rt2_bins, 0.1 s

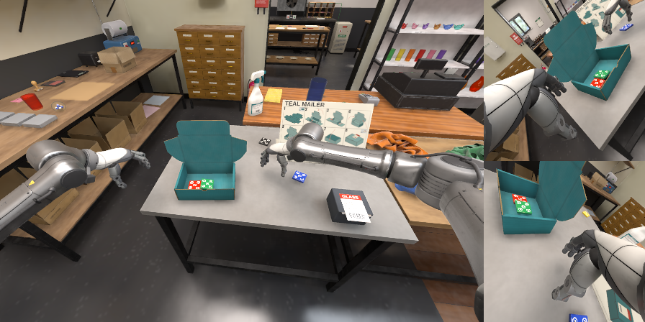R 717 -98 91, -6 2 -100, 68 74 -2, 83, tips 11 1 134, 25 100 136, 6 101 136, -11 101 131. L 580 407 170, 15 -8 -98, -88 43 -17, 83, tips 10 -1 134, 25 -100 136, 7 -100 136, -11 -101 132. Base. Head 3 42. Camera 139 5 662, 73 4 -68, 5 -100 0

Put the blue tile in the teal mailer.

0 134 107 124 129 126 138 50 128 128 128 128 128 128 128 128 128 128 128 128 128 128 128 128 128 128 51 128 128 128 128 128 128 128 128 128 128 128 128 128 128 128 128 128
